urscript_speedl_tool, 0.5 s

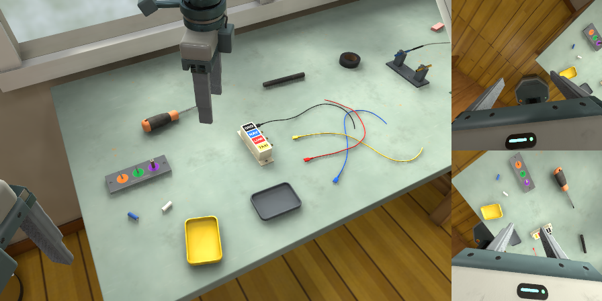R -34 448 506, 2 100 0, 19 0 98, 72. L -212 387 104, 0 100 0, 19 0 98, 128. Camera 668, -1 76 65, 100 1 0

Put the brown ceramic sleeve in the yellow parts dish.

speedl(in_tool([0.193, -0.026, 0.140, 0.01, -0.01, 0.00]), a=5) # right
rq_move(155) # right
speedl(in_tool([0.000, 0.001, 0.000, 0.00, 0.00, 0.00]), a=5) # left
rq_move(0) # left
